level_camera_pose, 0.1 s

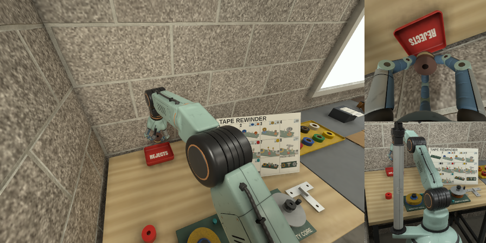R -127 491 552, -11 97 21, -85 -20 49, 42, tips 0 -29 146, 26 15 146, -24 14 146. Base. Camera 619, 0 58 81, 100 0 0
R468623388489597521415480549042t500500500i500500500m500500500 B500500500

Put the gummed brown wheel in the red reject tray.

R468625388489597521415480549027t500512496i484490493m515492493
